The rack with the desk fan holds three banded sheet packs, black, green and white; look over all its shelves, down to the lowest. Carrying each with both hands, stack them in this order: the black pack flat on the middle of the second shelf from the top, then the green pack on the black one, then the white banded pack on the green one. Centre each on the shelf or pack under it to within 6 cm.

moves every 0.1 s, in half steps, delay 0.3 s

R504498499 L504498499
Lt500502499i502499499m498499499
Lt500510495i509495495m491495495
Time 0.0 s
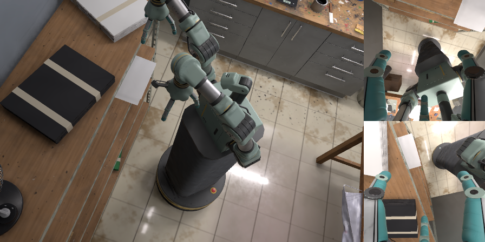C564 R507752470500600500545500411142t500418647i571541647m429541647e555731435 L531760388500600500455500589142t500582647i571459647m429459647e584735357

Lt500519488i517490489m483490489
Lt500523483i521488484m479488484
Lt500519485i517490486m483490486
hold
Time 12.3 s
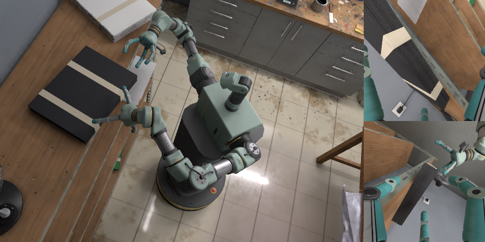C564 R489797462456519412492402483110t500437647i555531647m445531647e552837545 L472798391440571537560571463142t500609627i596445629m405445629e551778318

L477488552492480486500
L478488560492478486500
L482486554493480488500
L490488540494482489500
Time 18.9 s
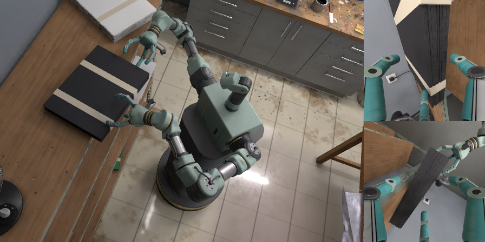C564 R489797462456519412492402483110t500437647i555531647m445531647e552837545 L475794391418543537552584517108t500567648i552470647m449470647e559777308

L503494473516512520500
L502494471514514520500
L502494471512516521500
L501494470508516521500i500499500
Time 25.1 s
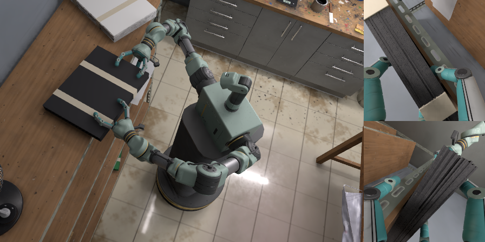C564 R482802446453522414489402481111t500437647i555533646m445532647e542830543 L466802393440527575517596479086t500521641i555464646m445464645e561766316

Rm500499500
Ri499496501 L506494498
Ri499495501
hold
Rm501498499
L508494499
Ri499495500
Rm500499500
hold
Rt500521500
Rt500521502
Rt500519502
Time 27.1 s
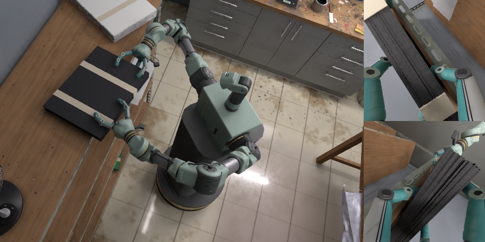C564 R482802446454522414489402482085t500481641i555538645m445535646e542830543 L466802393440527575517596479085t500520641i555464646m444465646e562765316

hold
hold
R506480500503500503500 L506482498498500501500
R507464502504500505500 L508464499497500503500
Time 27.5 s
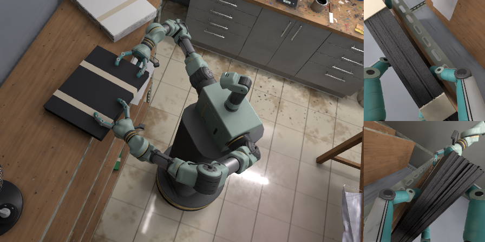C564 R481802446454521414489402482085t500484639i555540645m445538645e542831543 L466802393440527575517596480085t500520641i555463646m444465646e562765316

R517448504 L518448502498498505500
R529442508505500507500 L529440504
R545446513505498507500 L550442507496498506500m504505501
R557456515 L564448510496496506500i501512501
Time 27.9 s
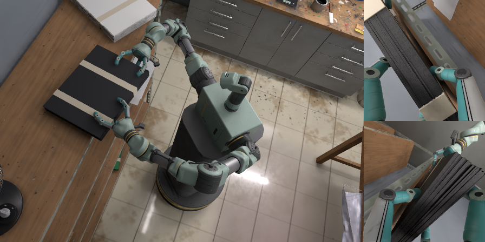C564 R482799446454520414490402483085t500485639i554543645m444536646e541830543 L466799393440526575517596480085t500520641i554462646m444467646e563763317

R557468515502498506500 L564460510
R550478513 L555470509495498504500
R533486509 L538480505
hold
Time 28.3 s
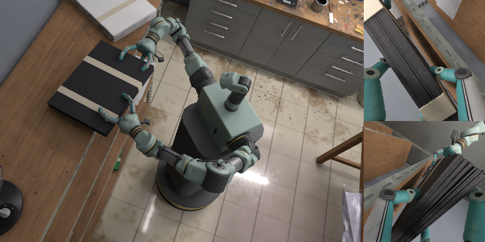C564 R489792448454519413491402483085t500485638i554543645m444536646e541829542 L474791395438526574516597480084t500520640i554462646m444467646e569758315

hold
hold
hold
R507496502506500504500
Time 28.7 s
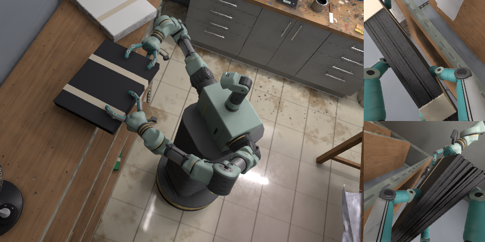C564 R492791449455518413492402484084t500485638i554543645m444536646e541831543 L478790396438526574516596479084t500520640i554462646m444467646e572757314

hold
hold
R504496500
R507496502 L507492497
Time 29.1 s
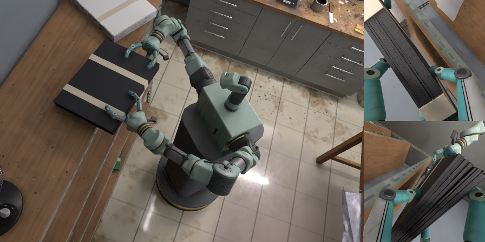C564 R492791449455518413492402484084t500485638i554543645m444536646e542831543 L478790396438526574516596479084t500520640i554462646m444467646e572757314

R519494506503500503500 L522490502495498504500
R538490511503498503500 L543484507
R565488518501496504500 L571478513493496505500
R586484525500496506500 L597474519493496503500
R603486529500496504500e529530504 L616472524493494503500
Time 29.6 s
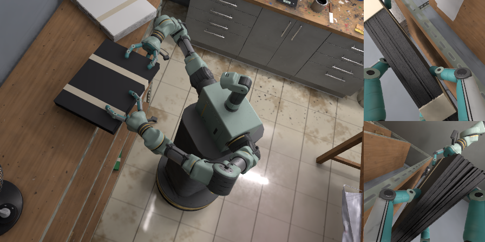C564 R493791449455518412492402484084t500485638i554543645m444536646e542832543 L479790396437527573516596479084t500520640i554461646m444467646e573757313

R611488533500494504500 L626474527490494502500
R612492535500492500500 L629480530491492499500
R610498537499492498500 L630486532490492497500
R609506540500490494500 L629494535491492493500
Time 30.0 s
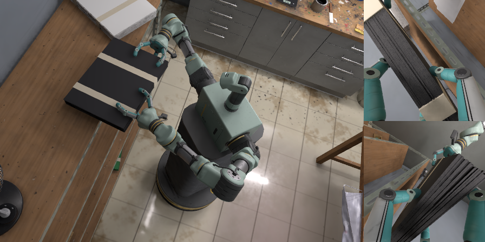C564 R506789453457516411493401486084t500485638i554543645m444536646e546837543 L493786399435528571516596477084t500519640i554462646m444467646e581756307

R606516541498488490500 L628506537489490489500
R598532544497486482500 L622522539488488481500
R587548544497484475500 L613540538490486474500e565432563
R563570536499484470500 L591560532490486469500e540442566
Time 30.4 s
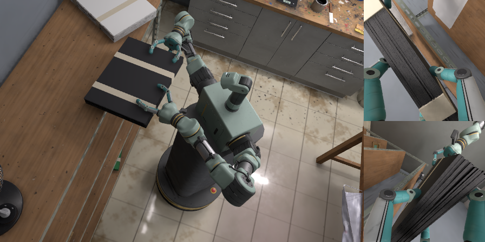C564 R523789458462514409490401489084t500485638i554544645m444536646e551844542 L512785404433532567521595475084t500520640i554462646m444467646e589752306

R537590524499484470500 L565580520491486469500e507462557
R507602506500486477500 L530594501491488476500e463494531
R482606487503488484500 L501602485493490481500e430524507
R464604473 L478602470e411550485
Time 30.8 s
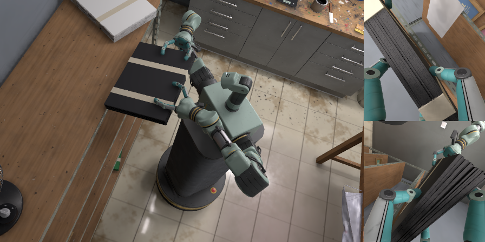C564 R536798465471515405476403492085t500485638i554544645m444536646e558858539 L529792410434545560536589473084t500520640i554462646m444467646e596743315

R454600464506494498500 L464598460496496495500e405570470
R448596460 L456594457e406584461
R446592460505498507500 L453592456497500503500e412596454
R444590459 L448590453498500507500e421608449
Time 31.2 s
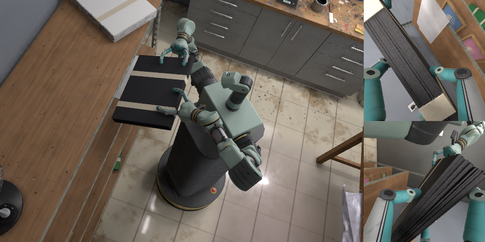C564 R533814463479515403467406492084t500485638i553544645m444536646e567872531 L528809408436553555547584474084t500520640i554462646m444467646e583750314

R441588456506500511500 L445590450e434616444
R440588450508502510500 L441590447499502509500e448622443
R440586448509502512500 L438588444499502509500
R440586444509502512500 L437588441498504511500
